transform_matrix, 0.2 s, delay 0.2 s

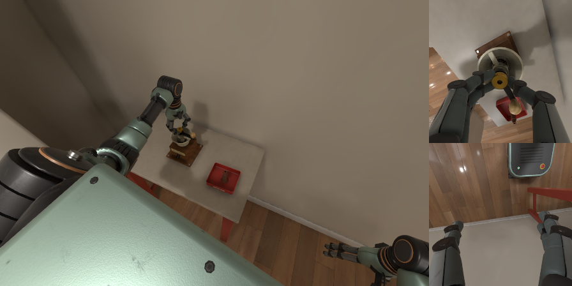R 365 -312 169, 0 0 -100, 0 100 0, 126, tips 0 -75 146, 12 74 147, -12 74 147. L 506 469 195, 0 0 -100, 92 -40 0, 18, tips 0 19 145, 12 -17 146, -12 -17 146. Base. Head 32 54. Camera 116 39 848, 50 31 -81, 52 -85 0
right matrix: -1.000 0.000 -0.002 0.365 0.000 1.000 0.001 -0.312 0.002 0.001 -1.000 0.169; gripper: 0.126; thumb: 0.000 -0.075 0.146; index: 0.012 0.074 0.147; middle: -0.012 0.074 0.147
left matrix: 0.397 0.918 -0.003 0.506 0.918 -0.397 -0.003 0.469 -0.004 -0.002 -1.000 0.195; gripper: 0.018; thumb: 0.000 0.019 0.145; index: 0.012 -0.017 0.146; middle: -0.012 -0.017 0.146
base: 0.000 0.000 0.000
head: 0.550 0.940

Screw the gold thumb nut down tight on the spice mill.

right matrix: -1.000 0.000 -0.001 0.365 0.000 1.000 0.001 -0.312 0.001 0.001 -1.000 0.169
left matrix: 0.959 0.284 -0.001 0.506 0.284 -0.959 0.002 0.469 -0.001 -0.002 -1.000 0.196; gripper: 0.003; thumb: 0.000 -0.005 0.133; index: 0.012 0.002 0.139; middle: -0.012 0.002 0.138
head: 0.549 0.940
